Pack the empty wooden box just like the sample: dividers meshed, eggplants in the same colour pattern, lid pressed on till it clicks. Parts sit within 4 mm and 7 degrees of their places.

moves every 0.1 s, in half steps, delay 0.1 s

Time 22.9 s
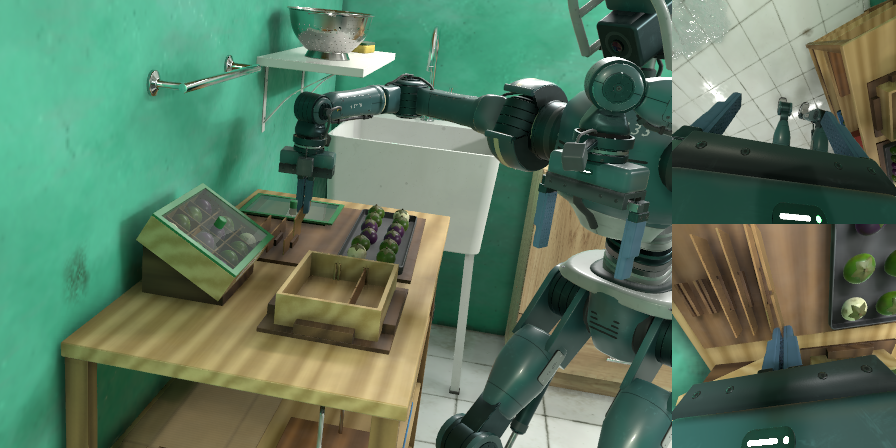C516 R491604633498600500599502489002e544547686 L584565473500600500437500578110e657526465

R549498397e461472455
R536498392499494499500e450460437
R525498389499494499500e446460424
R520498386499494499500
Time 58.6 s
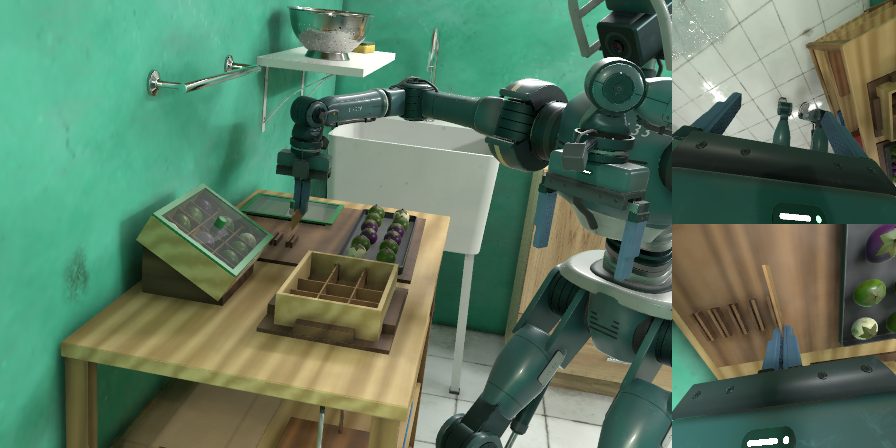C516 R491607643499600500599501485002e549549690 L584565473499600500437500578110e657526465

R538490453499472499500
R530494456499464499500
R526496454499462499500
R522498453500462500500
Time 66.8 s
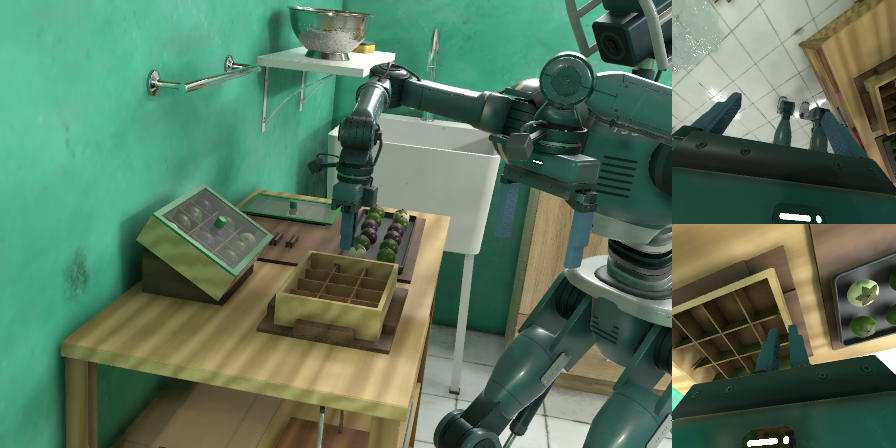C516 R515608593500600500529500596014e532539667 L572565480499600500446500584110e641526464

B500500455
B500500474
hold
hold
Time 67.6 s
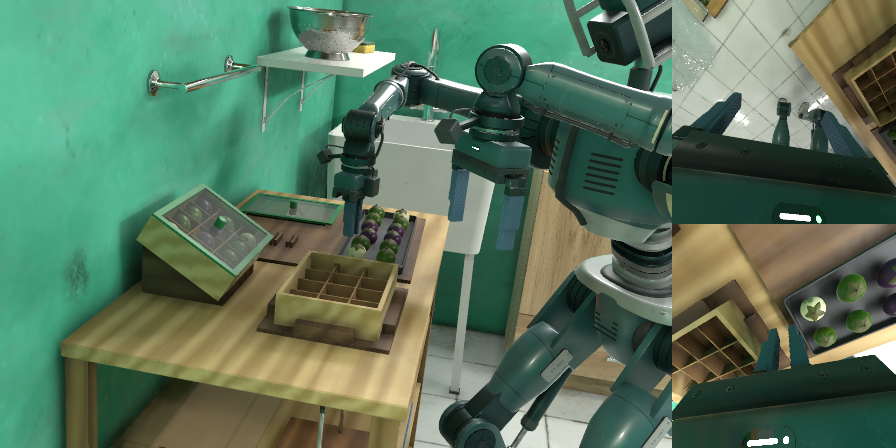C516 R516608613500600500544500590014e543539681 L555565493499600500460500592110e623526466

R510504523500530500500
R512504530500536500500
R510504529500536500500
R512504527500536500500
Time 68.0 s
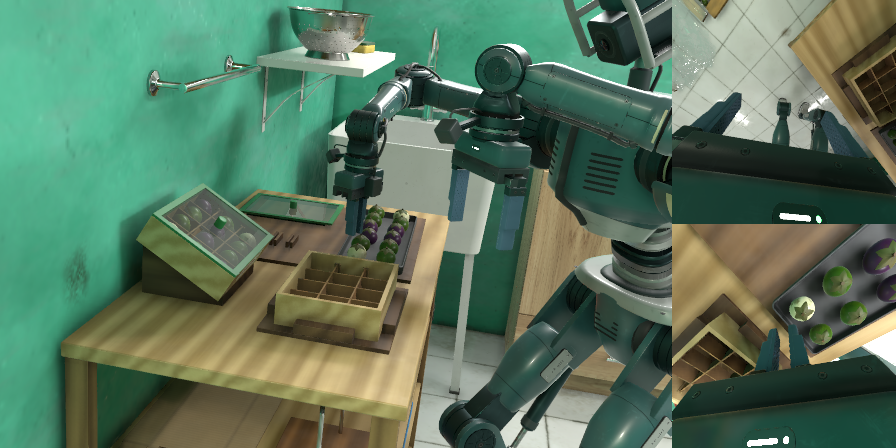C516 R518608617499600500558501581014e546540685 L555565493499600500460500592110e623526466

R512506527501536499500
R510506529501536499500
R510504526500532500500
R508502517500520500500
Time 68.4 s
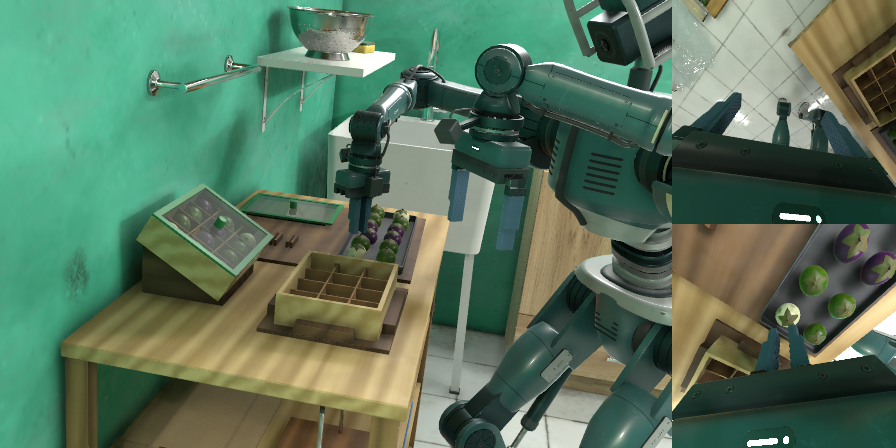C516 R520609623500600500577500563014e550541690 L555565493499600500460500592110e623526466

hold
hold
hold
hold
R499506499
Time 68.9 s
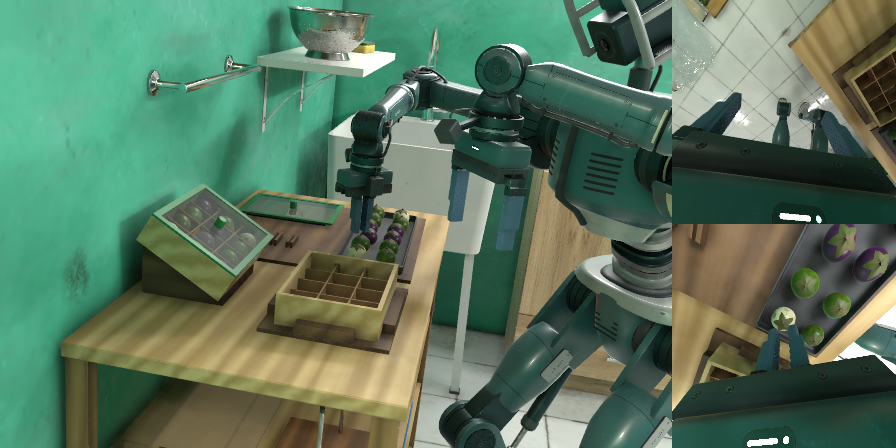C516 R521610625500600500583500556014e551542692 L555565493499600500460500592110e623526466

R499510499
R500512500
R500512500
R499512499
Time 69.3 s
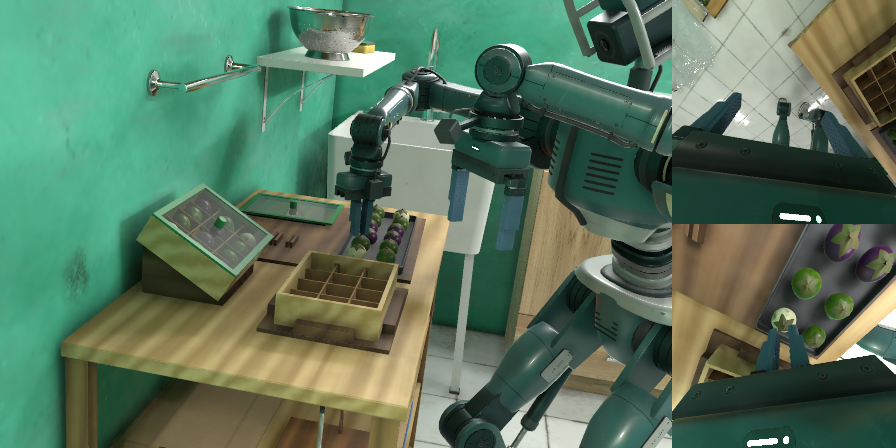C516 R521612625500600500583500556014e551542692 L555565493499600500460500592110e623526466

R499512499
R500512500
R500512500
R500512500
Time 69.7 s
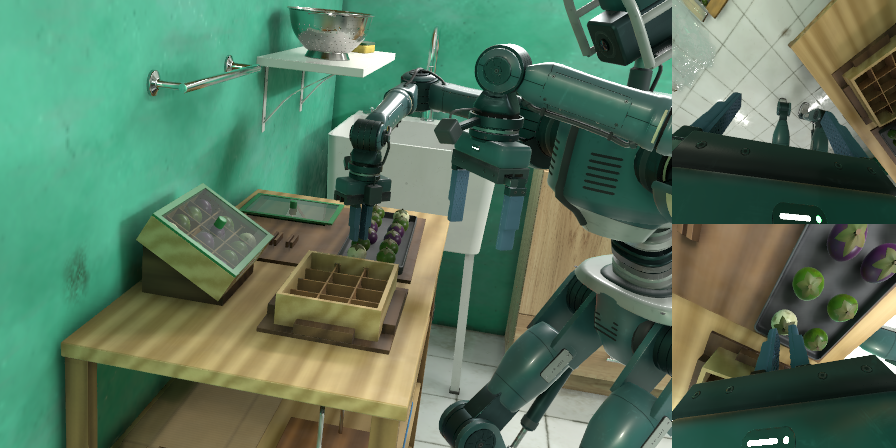C516 R521614625500600500583500556014e551543691 L555565493499600500460500592110e623526466

R500510500
R500510500
R500512500
R500512500
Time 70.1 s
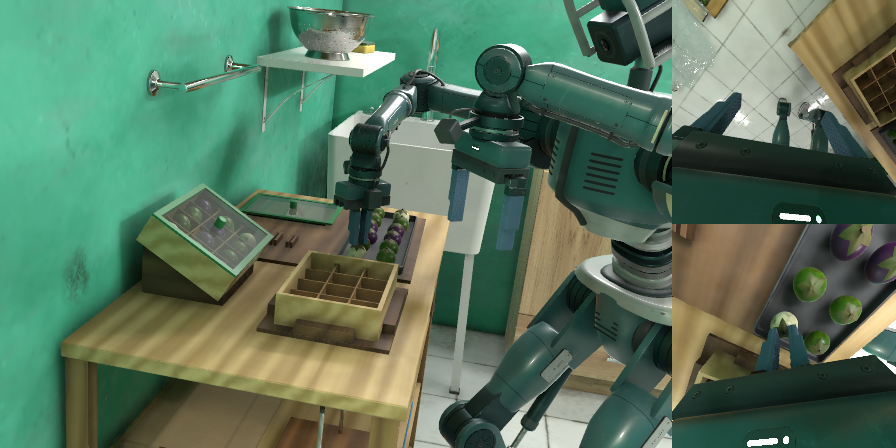C516 R521616625500600500583500556014e550544691 L555565493499600500460500592110e623526466

R500512500
R500500500
hold
hold
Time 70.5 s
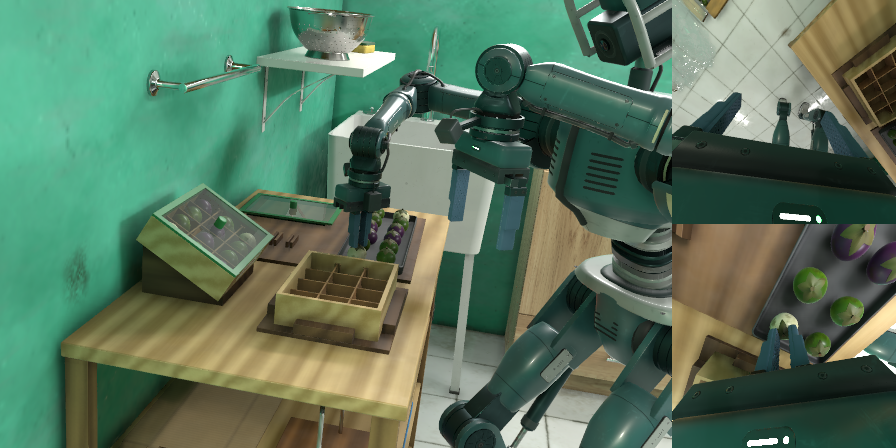C516 R521617625500600500583500556014e550544691 L555565493499600500460500592110e623526466

hold
hold
hold
R500500500500500500486
R499498499
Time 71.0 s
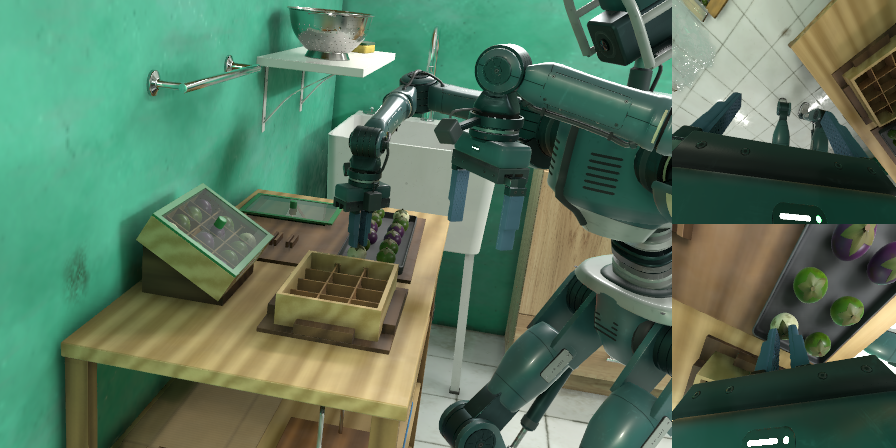C516 R521617625500600500583500556014e550544691 L555565493499600500460500592110e623526466

hold
hold
hold
R500496500
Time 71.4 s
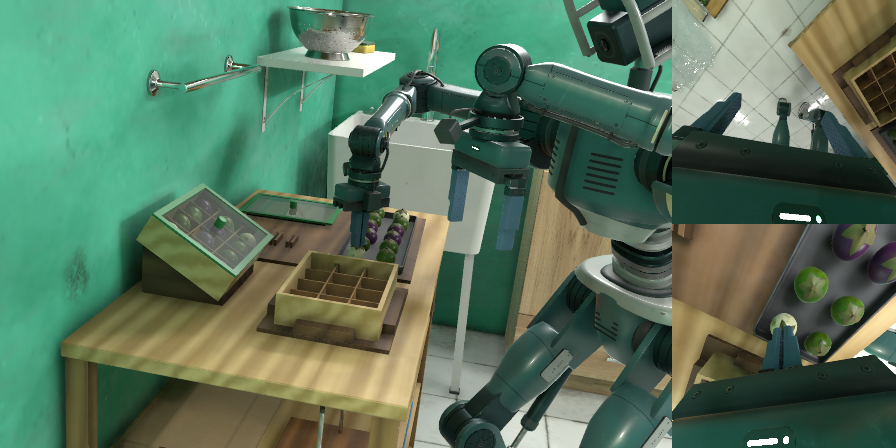C516 R521617625500600500583500556002e550544691 L555565493499600500460500592110e623526466

R499476496
R496454487
R487442460
R476442430
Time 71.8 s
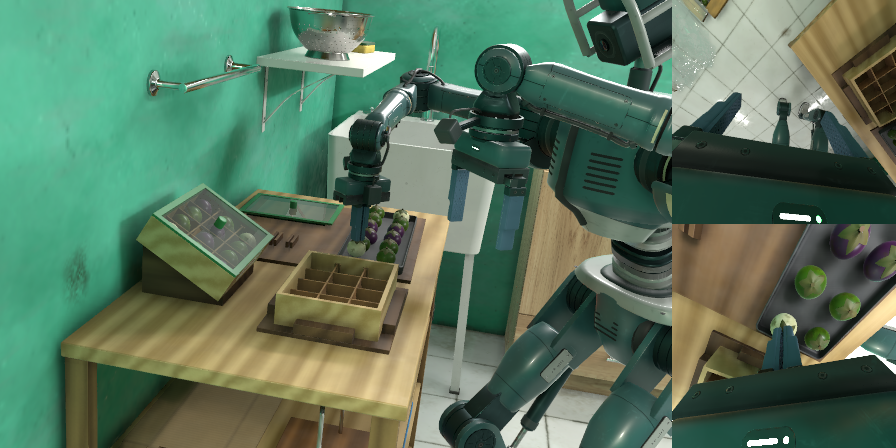C516 R521612624500600500583500556002e550543691 L555565493499600500460500592110e623526466

R471454410
R470466400
R467480394e453480402
R464492391e458486397
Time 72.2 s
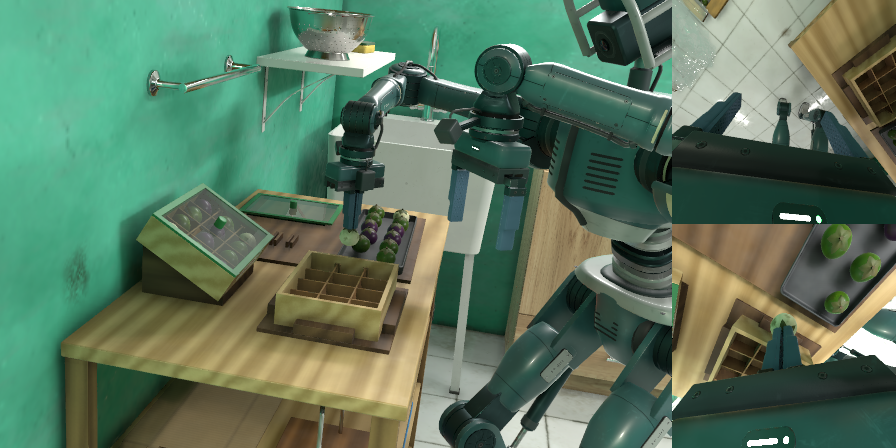C516 R516603609500600500583500556002e540538676 L555565493499600500460500592110e623526466

R463498390e466494393
R464502391499500501500e473504391
R464502391e481504389
R466502393
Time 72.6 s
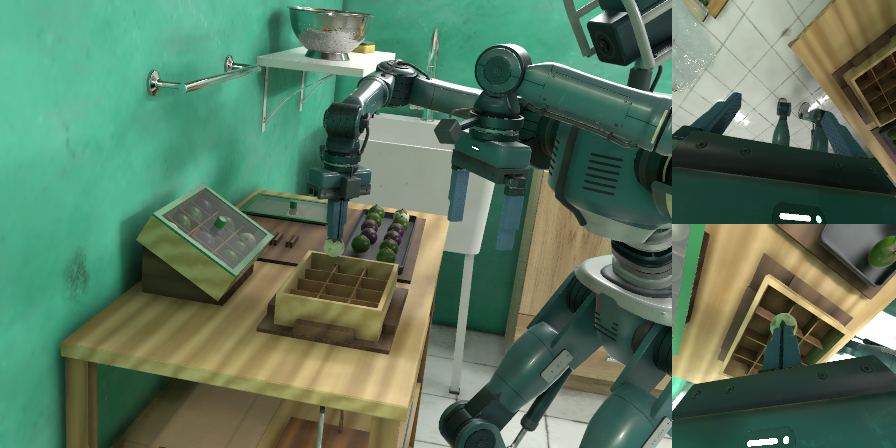C516 R508601586501600501583499556002e532537652 L555565493499600500460500592110e623526466

R466502395
R468502404
R472500417
R476500430
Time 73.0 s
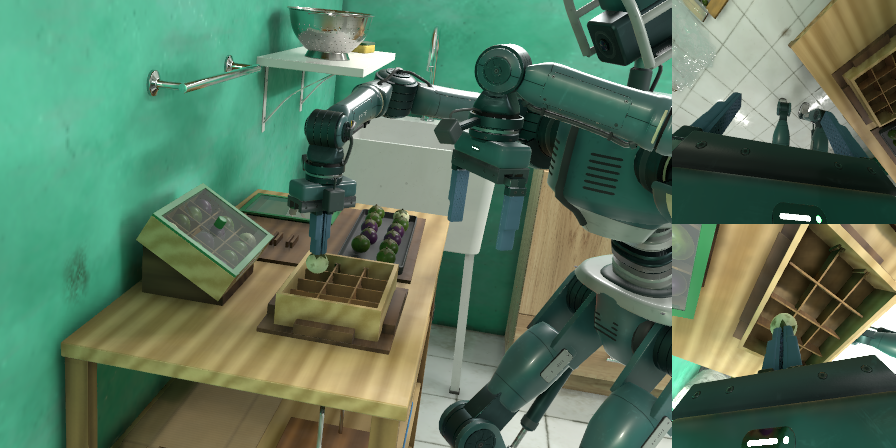C516 R500601562501600500583499556002e532539628 L555565493499600500460500592110e623526466

R479500445
R484502460
R490502477
hold
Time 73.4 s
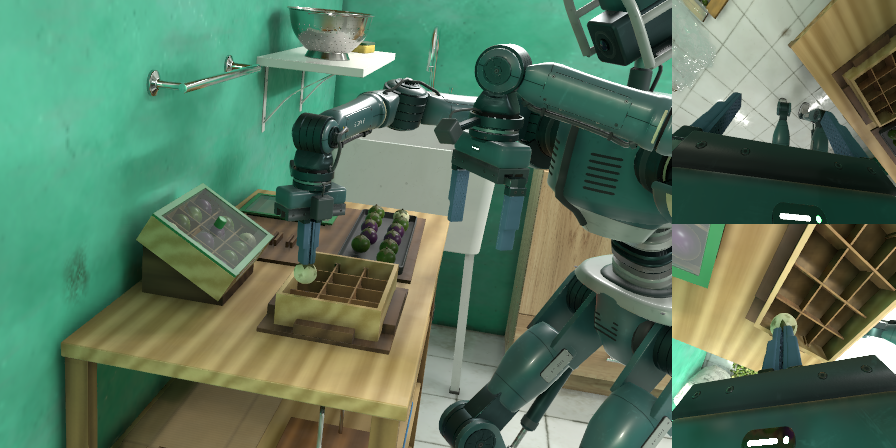C516 R496601550501600500583499556002e535542612 L555565493499600500460500592110e623526466

hold
hold
hold
R500520503
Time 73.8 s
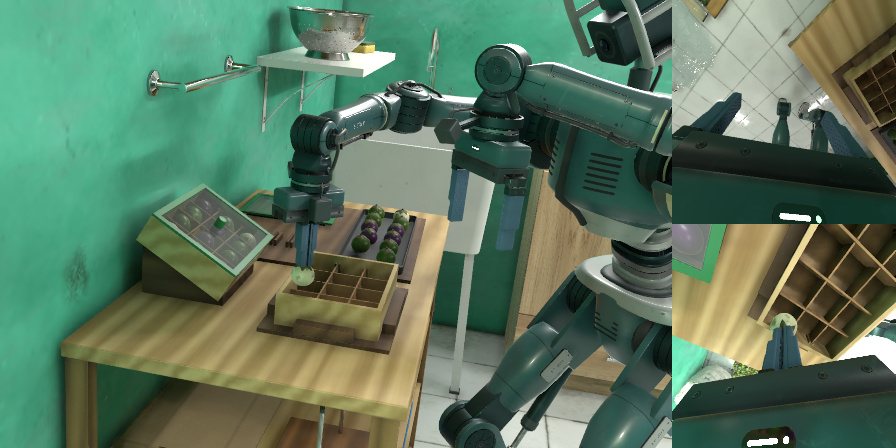C516 R495601548500600500583500556002e536542611 L555565493499600500460500592110e623526466

R498542504
R498554504
R500552503
R501544501499502501500
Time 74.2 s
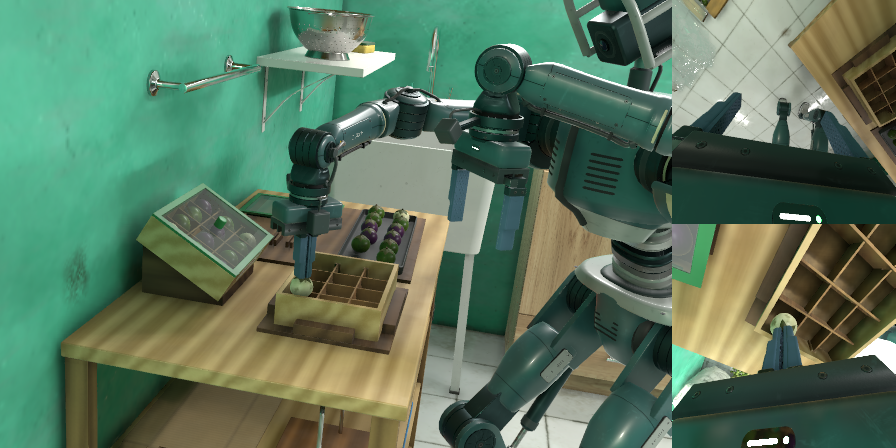C516 R495608549500600500583500556002e536545611 L555565493499600500460500592110e623526466

R500534500
R500518500
hold
hold
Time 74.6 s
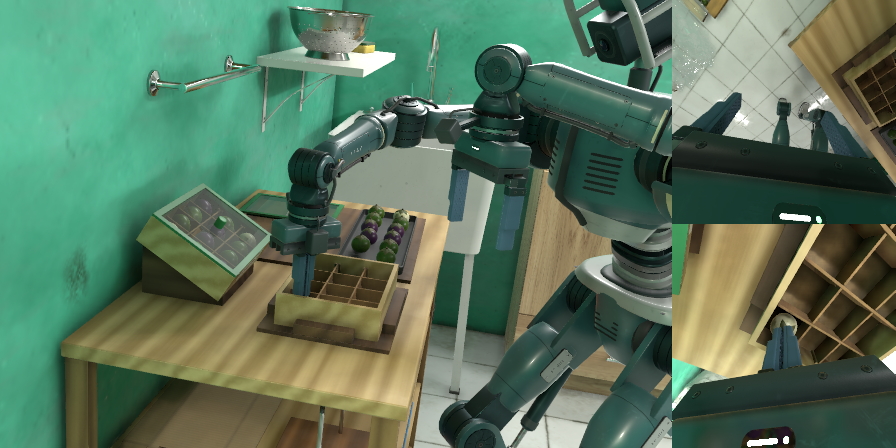C516 R495616549500600500583500555002e536549611 L555565493499600500460500592110e623526466

hold
R500500500500500500512
hold
hold
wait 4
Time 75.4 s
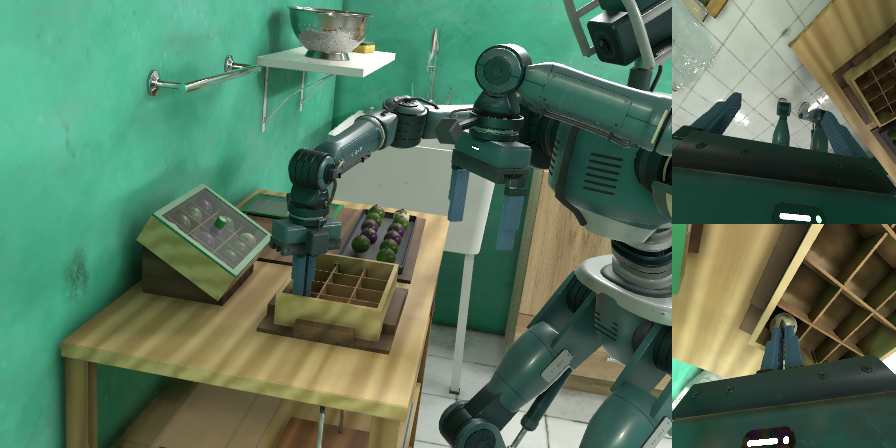C516 R495616549500600500583501555004e536549611 L555565493499600500460500592110e623526466

hold
R500488503
R504466510
R516458532
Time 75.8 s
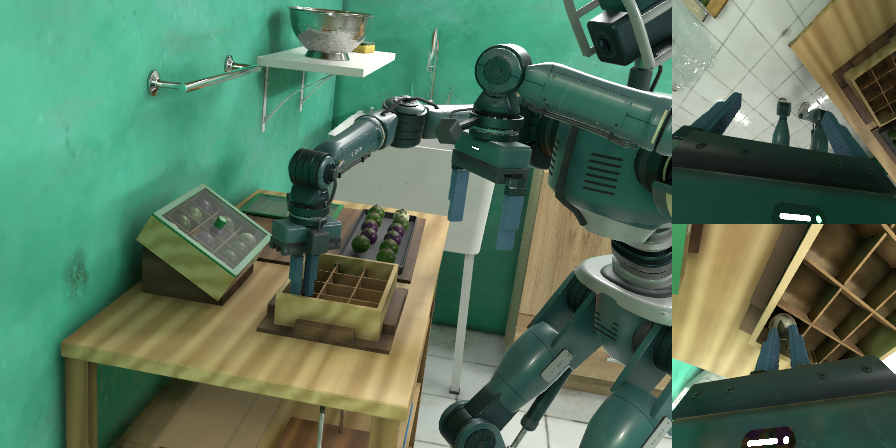C516 R495615549500600500583501556014e535549611 L555565493499600500460500592110e623526466

R535472564
R548488589501500499500
R554498600
R556502601e496478613
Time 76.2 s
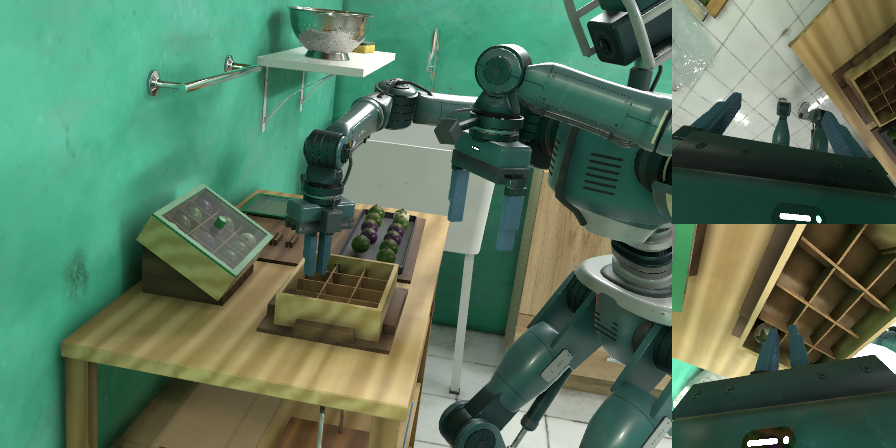C516 R502609561499600500583501556014e531542629 L555565493499600500460500592110e623526466

R554502602
R556502601
R557504603
R556502604
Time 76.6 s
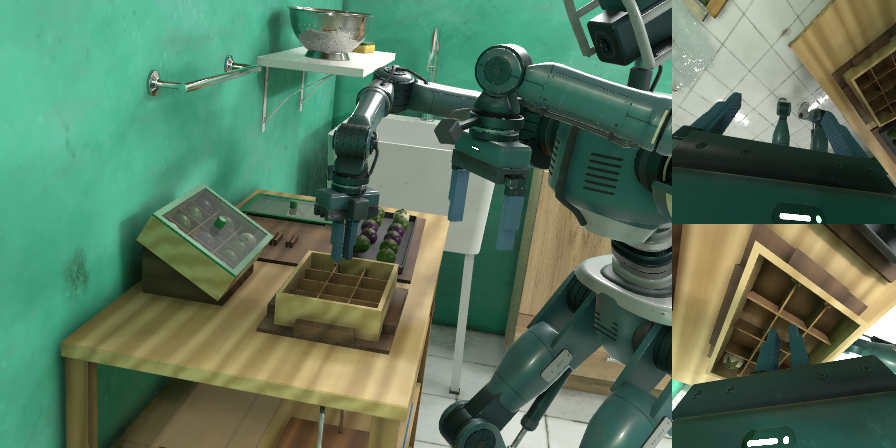C516 R512609579499600499583501556014e532539652 L555565493499600500460500592110e623526466

R556502604
R554502600
R552504597503498497500
R548502587
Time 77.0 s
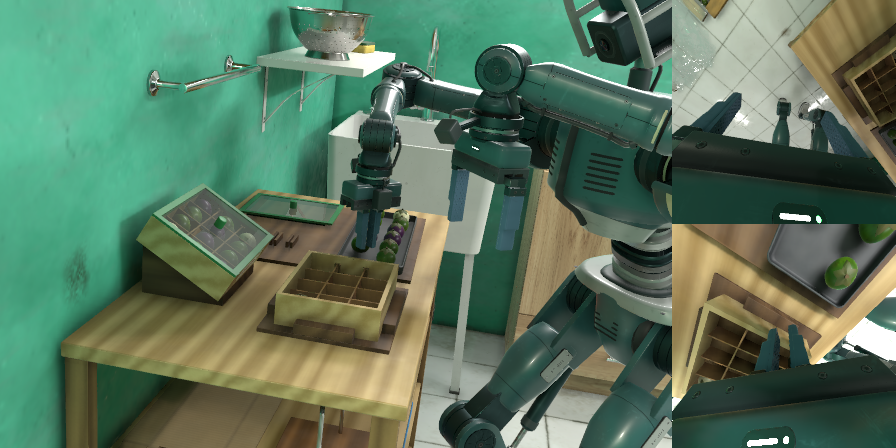C516 R525609603499600499583501556014e539539675 L555565493499600500460500592110e623526466

R540502575
R533502562
R525502548
R517500530
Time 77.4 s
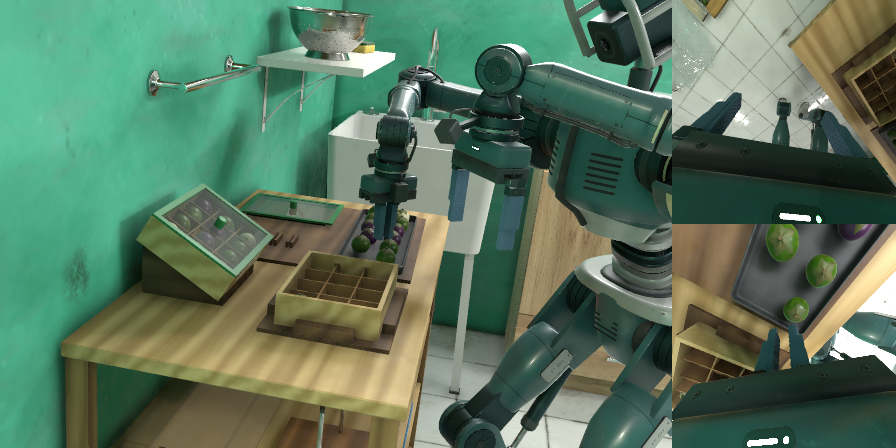C516 R534610618500600500583500556014e550542690 L555565493499600500460500592110e623526466

R508500514
hold
hold
R500518500
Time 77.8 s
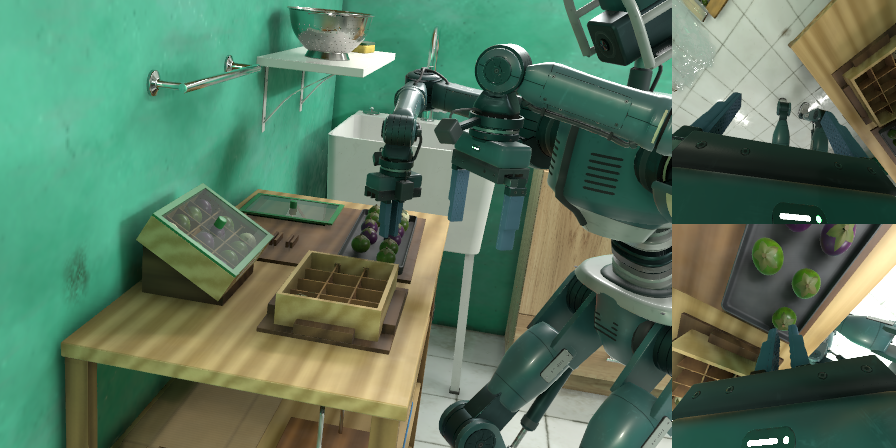C516 R536610622500600500583500556014e553543694 L555565493499600500460500592110e623526466

R501534501
R500538500e496502498
R500532500
hold
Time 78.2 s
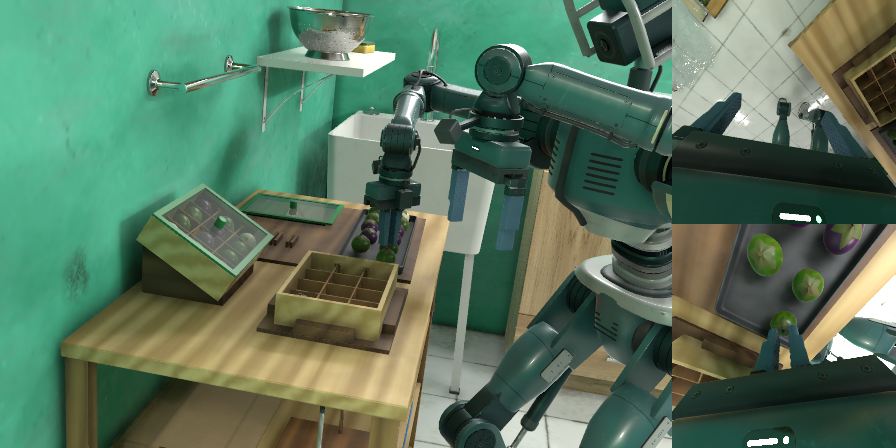C516 R536614623500600500583499556014e552544693 L555565493499600500460500592110e623526466

R500506500
hold
hold
R500500500500500500486
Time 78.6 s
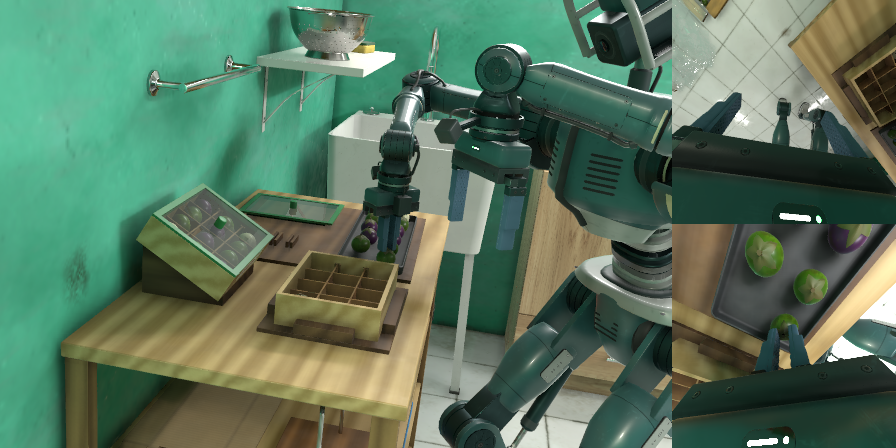C516 R536617623500600500583500556014e552544693 L555565493499600500460500592110e623526466

R500498500
hold
hold
hold
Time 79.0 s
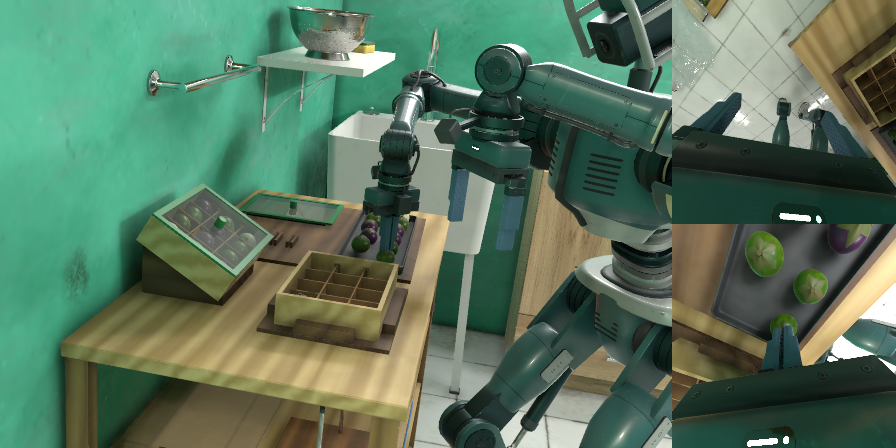C516 R536617622500600500583500556002e552544693 L555565493499600500460500592110e623526466

R500496500
R499476496
R495452486
R486440458
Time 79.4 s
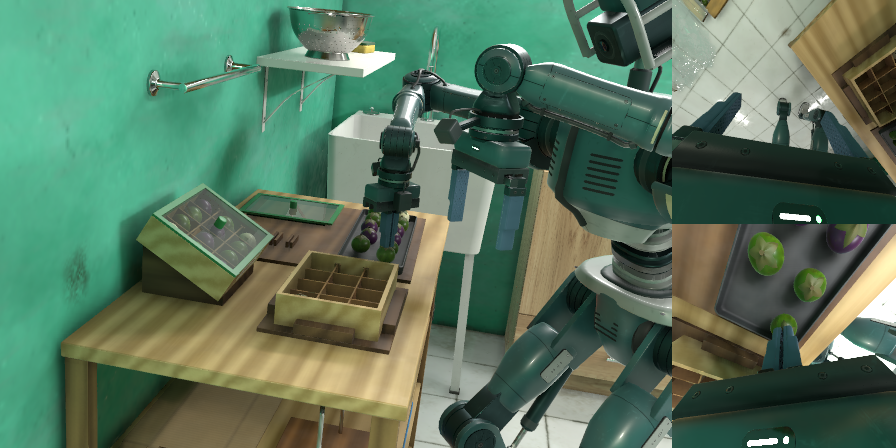C516 R536615622500600500583500556002e552543693 L555565493499600500460500592110e623526466

R476442430500500500500
R467452408
R464464397e443468403
R464482394e449476395
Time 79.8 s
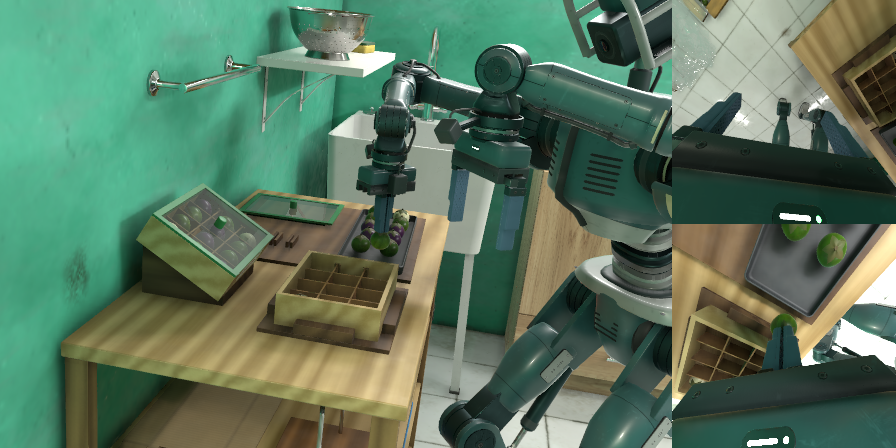C516 R531603609500600501583500556002e544538682 L555565493499600500460500592110e623526466

R461494391e457486398
R460500390e464496394
R460500390e473502394
R461502391499500501500e481504392
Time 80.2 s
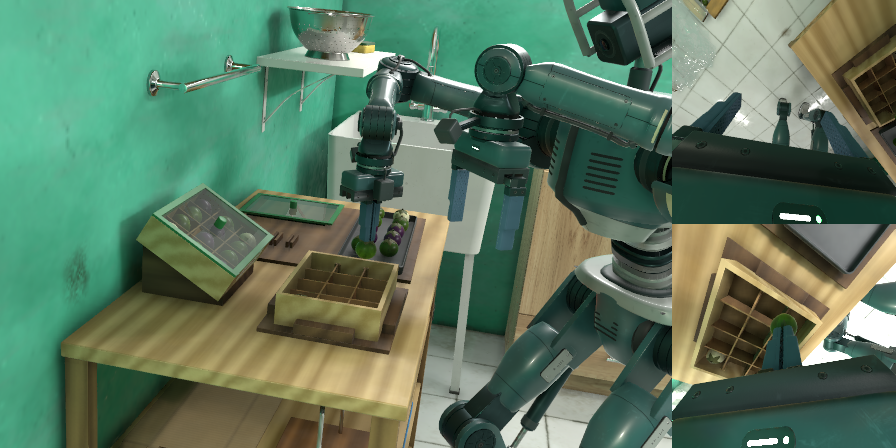C516 R523601587501600501583499556002e534535659 L555565493499600500460500592110e623526466

R461502391e490506392
R461500391e498506390
R461504394
R464516402
